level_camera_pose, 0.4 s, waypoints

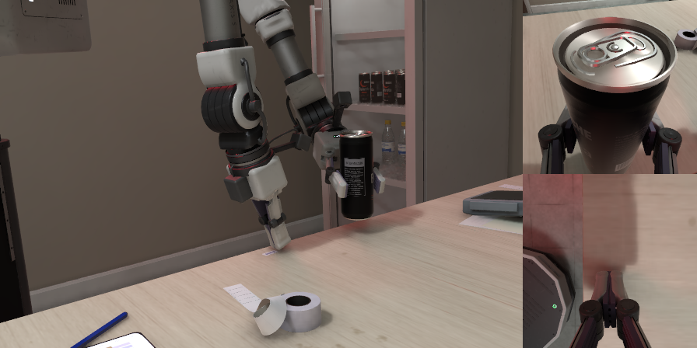R 9 290 863, 25 95 19, 60 0 -80, 0. L 143 227 914, 21 38 -90, -97 0 -22, 50. Camera 311, -1 21 98, 100 6 0
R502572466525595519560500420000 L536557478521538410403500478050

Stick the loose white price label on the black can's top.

R502570464527596501539490408000 L536557479521538410403500477042
